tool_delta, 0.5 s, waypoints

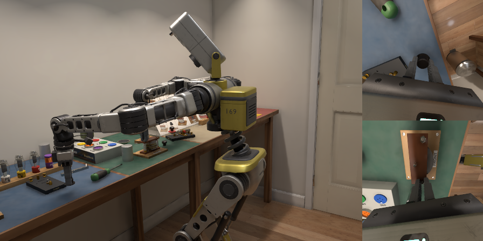R -195 412 1511, 0 100 1, 91 0 -41, 9. L -426 446 1105, 0 100 0, 26 0 -97, 27. Base. Camera 501, -1 21 98, 100 4 0

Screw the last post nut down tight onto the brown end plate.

R501500500500500500515 L500500500500500500485 B500500500
